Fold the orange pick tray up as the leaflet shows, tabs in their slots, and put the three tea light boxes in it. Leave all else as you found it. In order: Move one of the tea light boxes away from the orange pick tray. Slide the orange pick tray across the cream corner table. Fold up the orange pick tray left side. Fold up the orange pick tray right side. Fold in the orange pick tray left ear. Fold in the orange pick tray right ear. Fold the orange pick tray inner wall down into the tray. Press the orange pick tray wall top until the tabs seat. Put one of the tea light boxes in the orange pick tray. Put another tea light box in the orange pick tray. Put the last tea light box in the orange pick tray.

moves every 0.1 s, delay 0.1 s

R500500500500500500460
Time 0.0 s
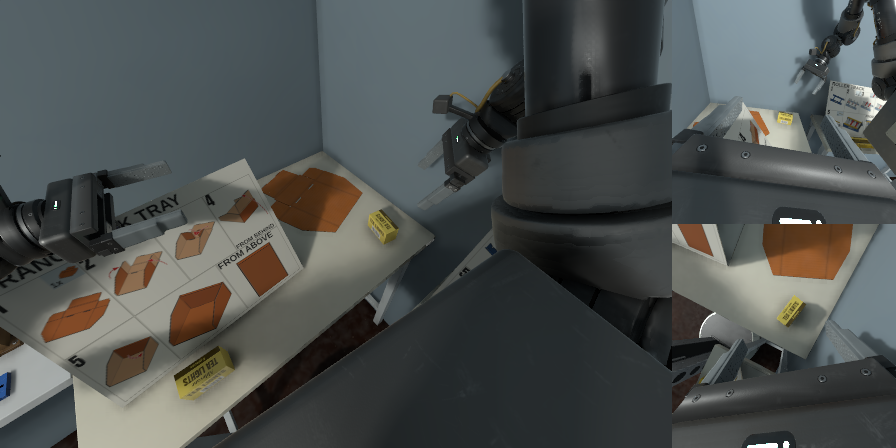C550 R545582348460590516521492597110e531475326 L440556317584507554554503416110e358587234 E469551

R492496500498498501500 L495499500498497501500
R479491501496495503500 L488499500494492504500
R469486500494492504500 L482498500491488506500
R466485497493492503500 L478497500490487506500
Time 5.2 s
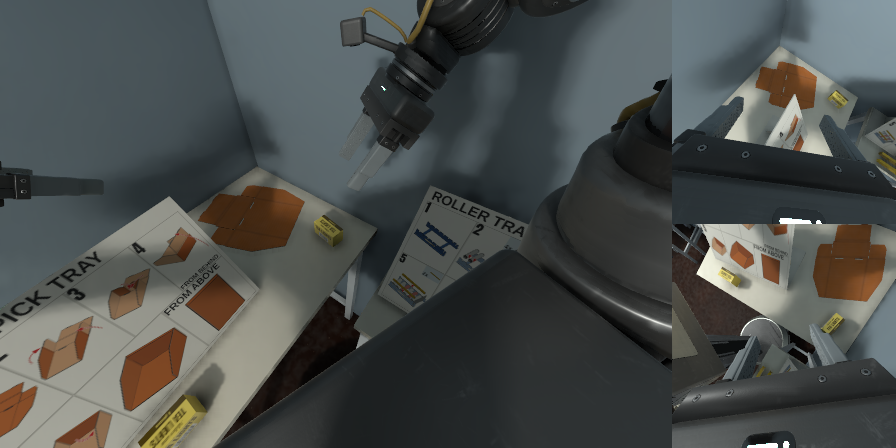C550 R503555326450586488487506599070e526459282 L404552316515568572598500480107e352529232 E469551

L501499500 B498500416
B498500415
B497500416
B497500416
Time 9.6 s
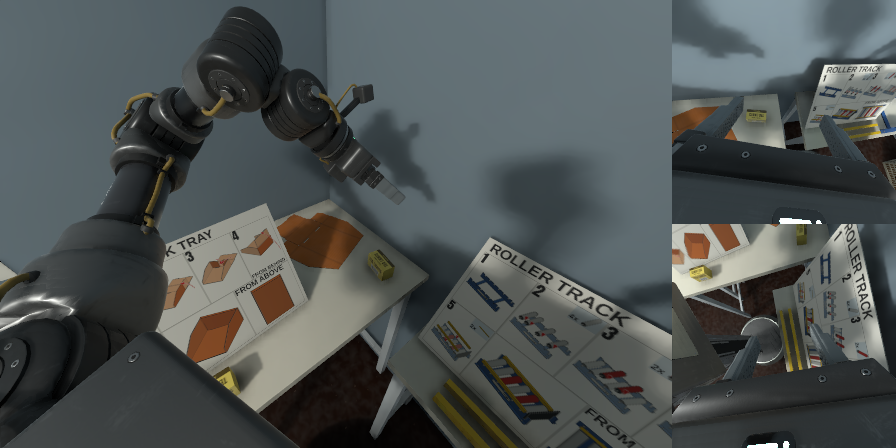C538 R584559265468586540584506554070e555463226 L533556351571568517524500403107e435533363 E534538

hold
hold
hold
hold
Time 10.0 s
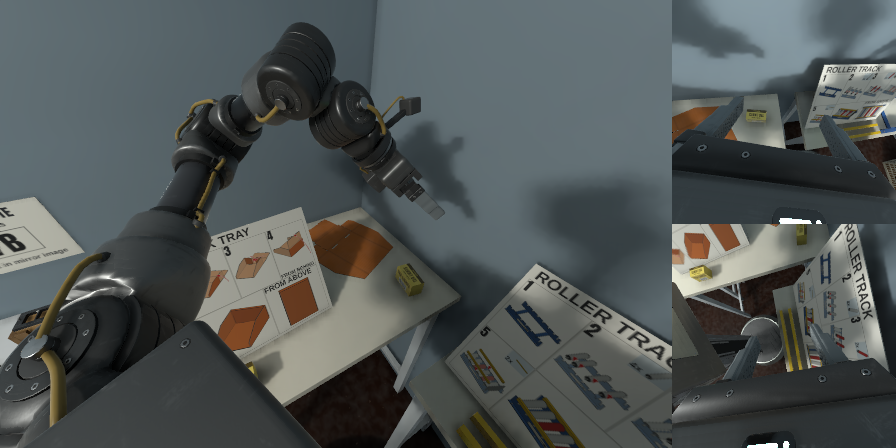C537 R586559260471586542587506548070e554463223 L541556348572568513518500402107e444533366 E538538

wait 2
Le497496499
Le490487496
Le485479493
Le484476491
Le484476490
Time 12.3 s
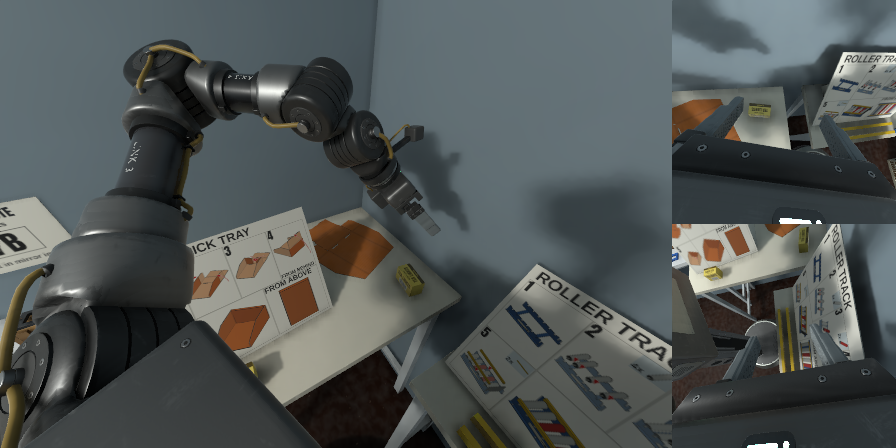C537 R605559250460578547583509555070e582467217 L543573353565574514521500402107e439514360 E538538

R540515459498506493500e527510498 L503545512498497507500e524515509
R539516457496507491500e522510504 L505546513499497507500e524518509
R539518455493508489500e515508504 L508547514499497507500e524518508
R539517452492509488500e510505500 L508548514498497507500e525520507
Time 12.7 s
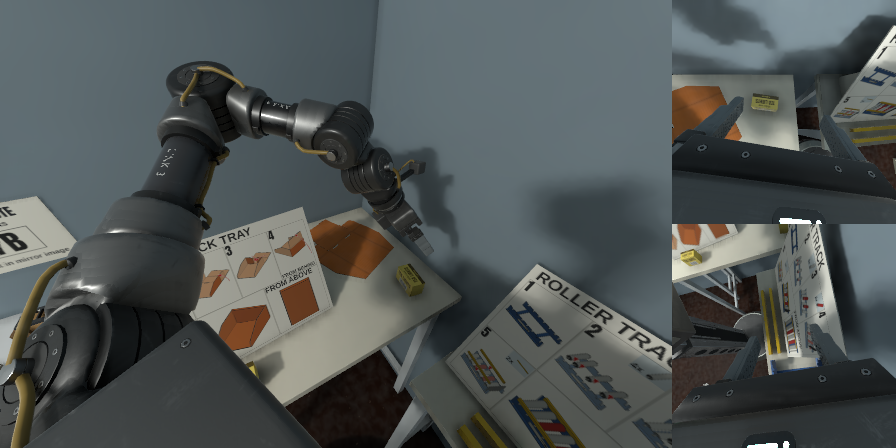C537 R623565233472583548588502548070e593470216 L546591358557581515525500403107e450521363 E538538

R535513449490509486500e506503500 L507546512498497507500e524521506
R531510449489509485500 L506544512498498506500e524521505
R527506450489509485500 L506545512498498506500
R525504451488510485500 L506547513498497507500
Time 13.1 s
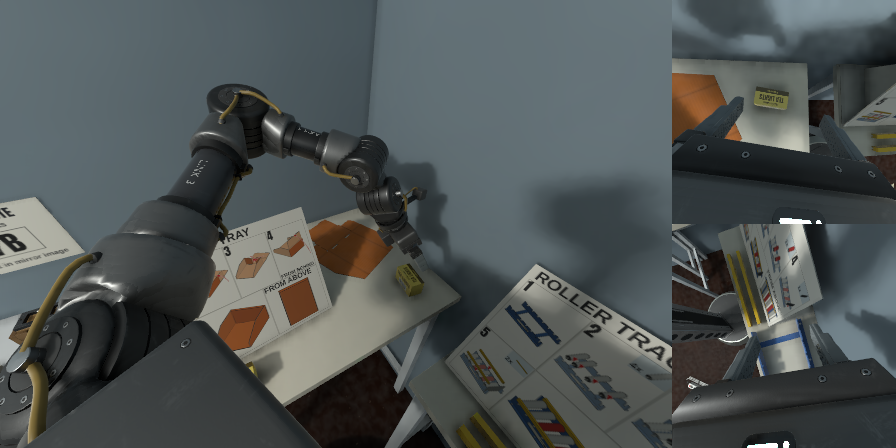C537 R636570214493592539592491538070e595471216 L549610363549586514528500404107e460530365 E538538

R524500454488509484500 L507543512499497506500
R522498458488508485500 L506537510499498505500
R513497473492505490500 L502522506499499503500
R504498488 L500508502
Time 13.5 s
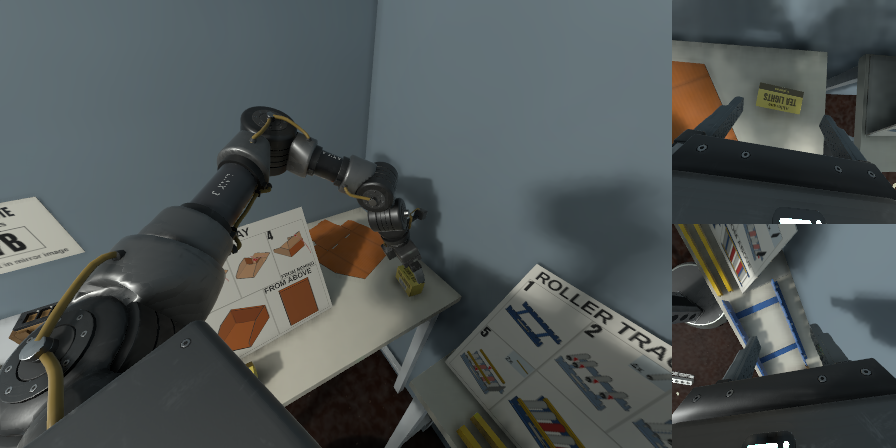C537 R645570196515596524593478529070e594472218 L551627367541590513531500405107e467538366 E538538

hold
hold
hold
hold
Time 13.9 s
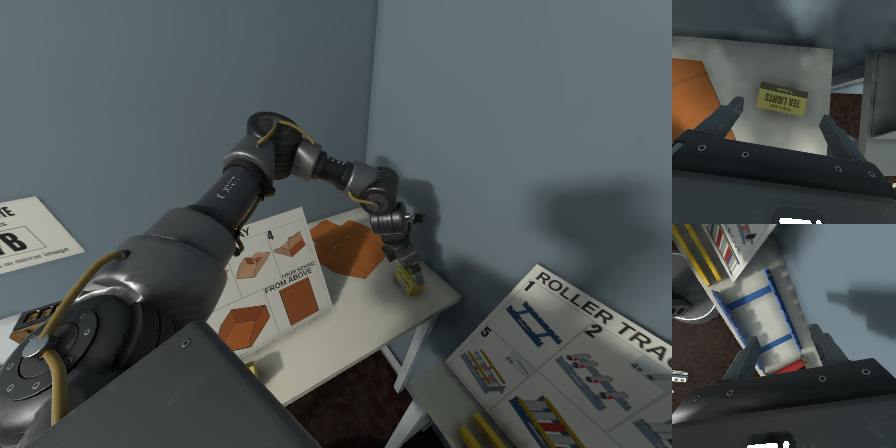C537 R645570195517596523593476529070e594472219 L552627368540590513531500405107e468538366 E538538

R508496486495503494500 L504517502
R514491471491506488500e495499507 L508533504
R518487465488508485500e493499508 L510539504
R518484468488507485500 L510532505
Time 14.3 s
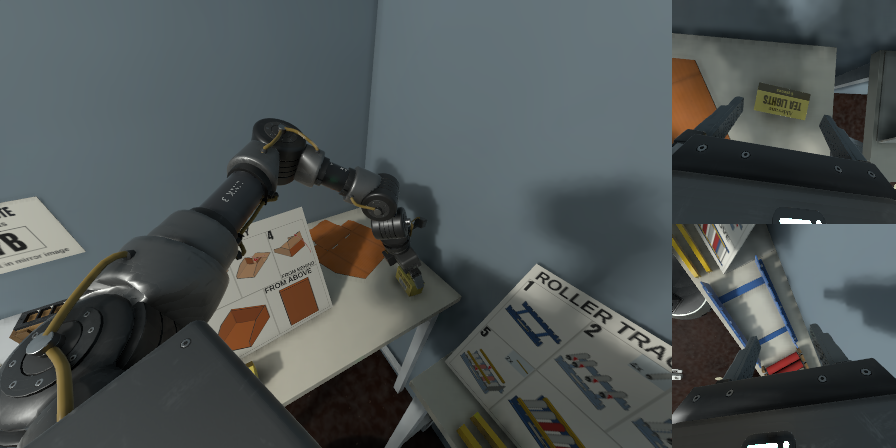C537 R649568187528595514592469526070e593472221 L554636369540591513531500405107e472545366 E538538

R518481469488507484500 L509527503
R518478471488507484500 L508524503501500500465
R518475473489507484500 L506514501
R517473475489506484500 L501503500
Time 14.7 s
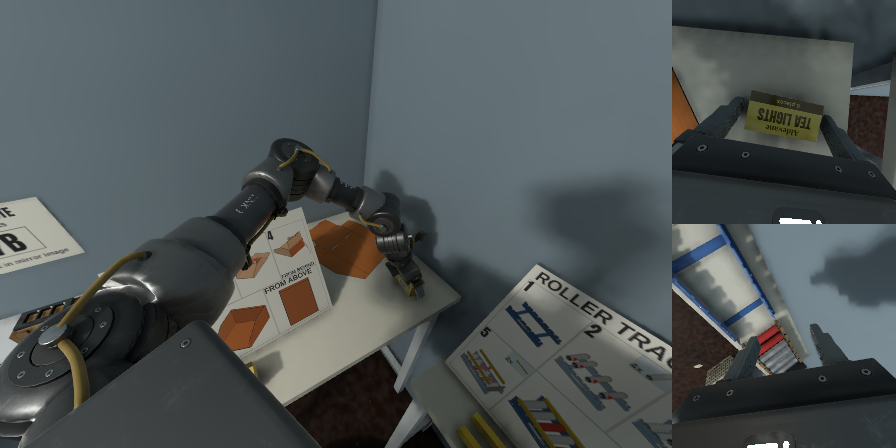C537 R656560175548588495586454524070e590472226 L557646370540591513531500405106e476552365 E538538

R516470477489506483500 L497486497500502500500
R515468480489506483500e491503514 L493474494500505500500e490479502
R514466482489506482500 L485476486500511500500e482478503
R514466484490505482500 L476488477500516500500
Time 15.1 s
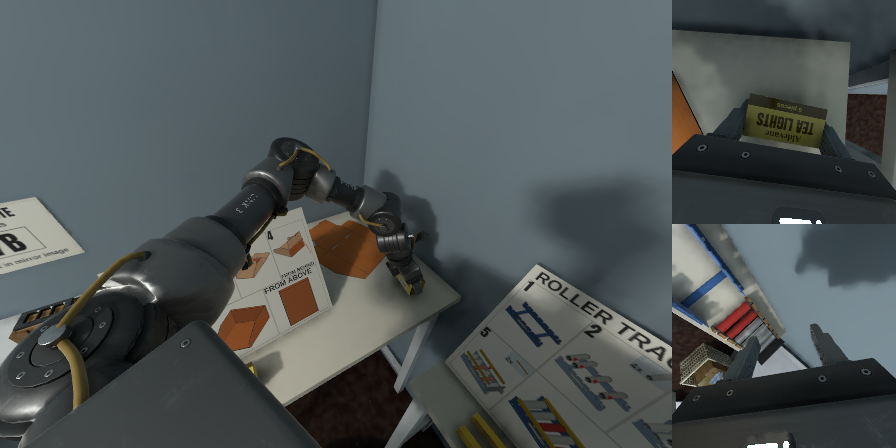C537 R663548167565573479576439525070e587473231 L556640368541591512527500404081e472546366 E538538

R513465486490505483500 L471497473500519500500
R512464488490506483500 L471498474500520500500
R511464490489505482500 L471498473499520500500
R510464491489505482500 L471499473499520500500
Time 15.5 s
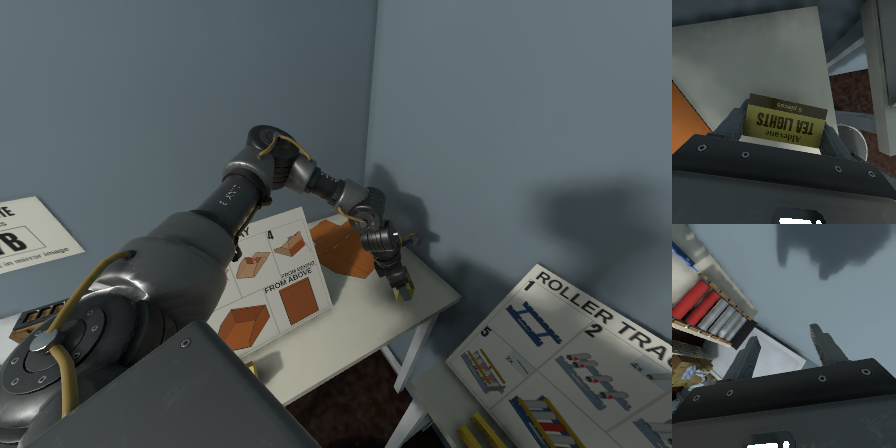C537 R668534161578551465561427529070e586477238 L545638358543590501501501400081e461544368 E538538

R508465491490504483500e502511518 L471499473499520500500
R508464493489504483500e504513518 L470498473500520500500
R506465494489504482500 L470498473500520500500
R505466497489503483500 L470499473500520501500e476504501
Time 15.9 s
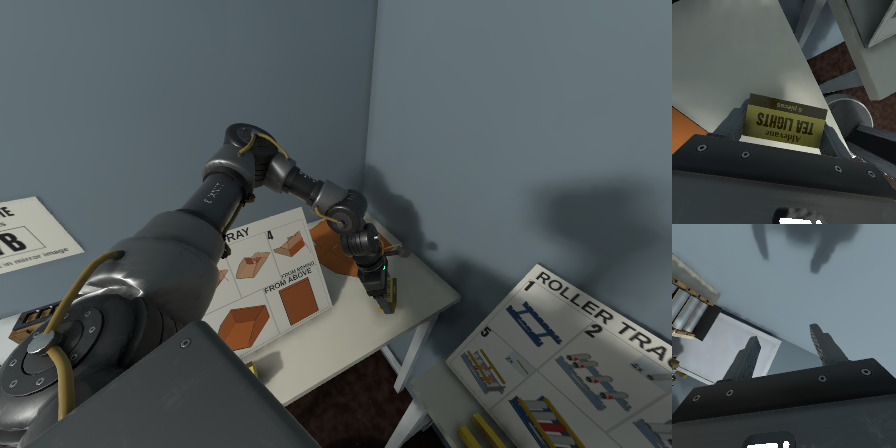C537 R671519158585526454545419538070e588482246 L533638347541590489474501404081e451543368 E538538

R504466500488502483500 L470499473499520501500
R503466503487501483500 L470499473499520501500
R500467505487500483500 L470499473500520500500
R499466508487499484500e513529519 L470499473500520500500
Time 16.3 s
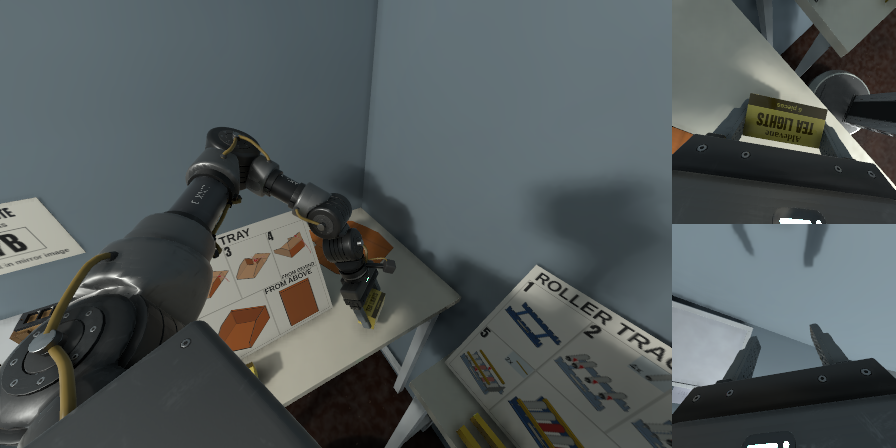C537 R673506158587498450527418550070e593491253 L521638337536591478448500414081e443545368 E538538

R498466512486498485500e512529519 L469498473500520500500
R496466516486497485500e513531518 L470498473500519501500
R493465520485496486500e513531517 L471498475500518500500
R492468520486496487500e513530514 L475499478499516501500e488507499
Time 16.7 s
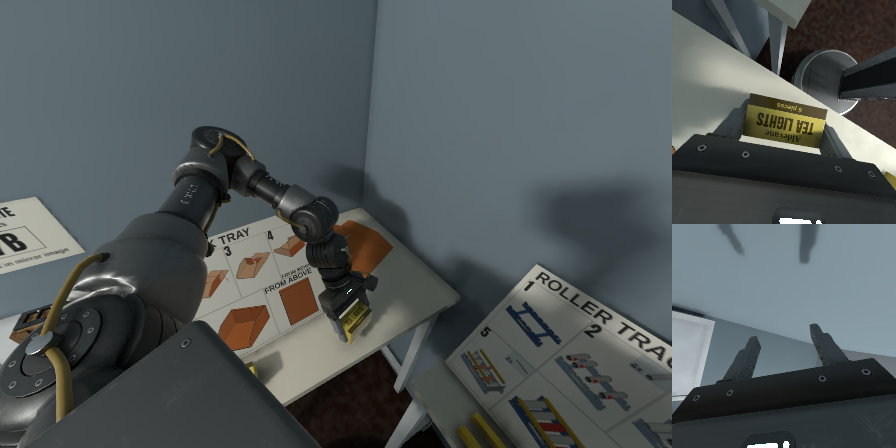C537 R671492164585471456508425566070e597502260 L509637326529591470427501432081e437544367 E538538

R494478514490497492500e509521509 L484499487499511500500
R497491506e506511504
R499498500499500499500e503505501 L499500499
hold
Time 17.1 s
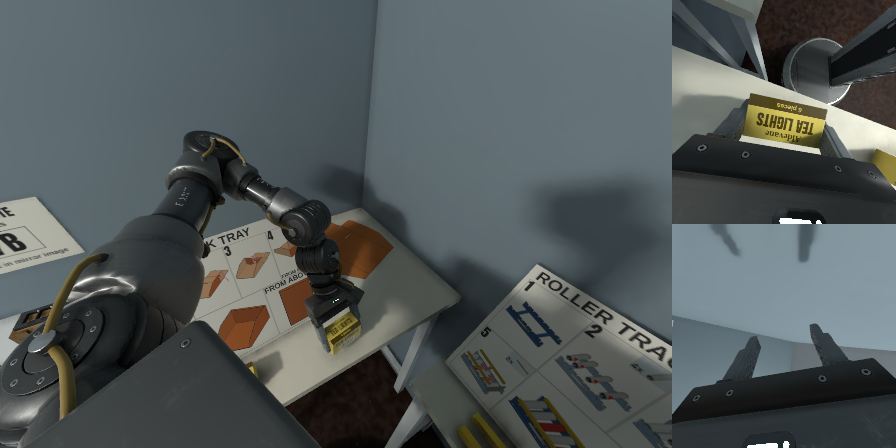C537 R669485169583459463499433574070e599507262 L503637321525590466419500441081e435546367 E538538

hold
hold
R494486512494497495500 L499509501
R488472525488495491500 L499518501
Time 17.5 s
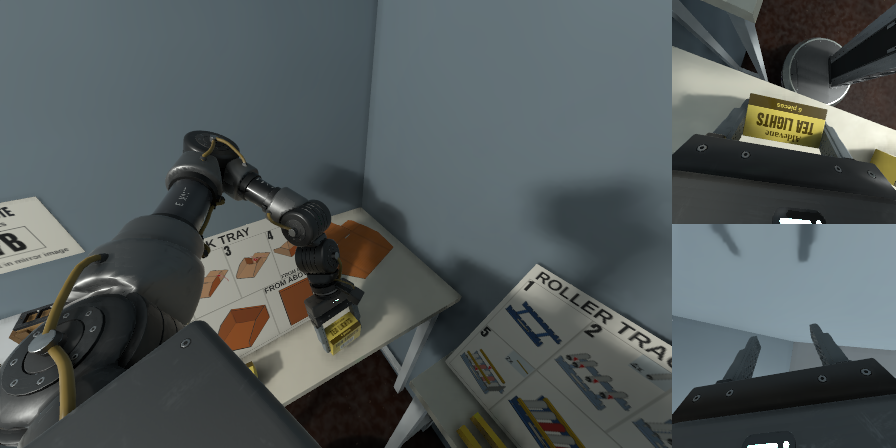C537 R669484169583458464499433574070e600508263 L503637321525590466419500441081e435547367 E538538

R485464535484493490500 L499523501
R483463539483493490500 L500521501
R479463541482493490500 L500514501
R477464543482493491500 L500508499501500500517
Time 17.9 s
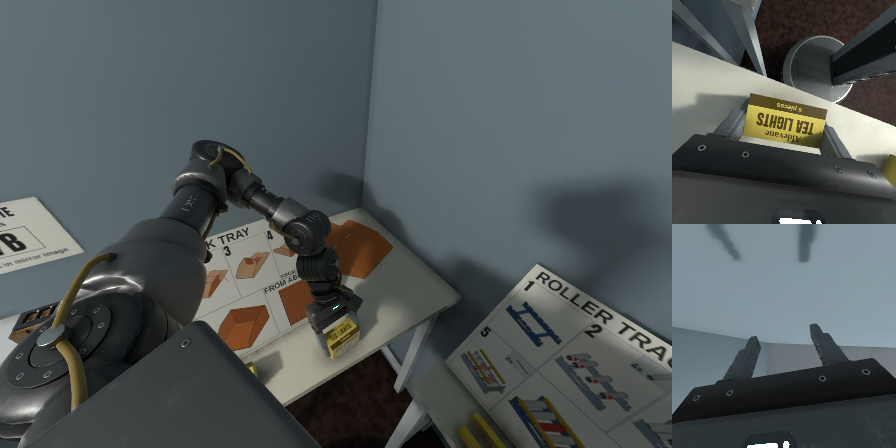C537 R663471182579441482484452586070e602519267 L503646322525590466419500441081e436553367 E538538

R476465546482493491500e513528504
R474465549482493492500e529545496 L500499499
R475470553481494494500e518533499 L500487501
R475471556481494493500e498511507 L503471503500498500500
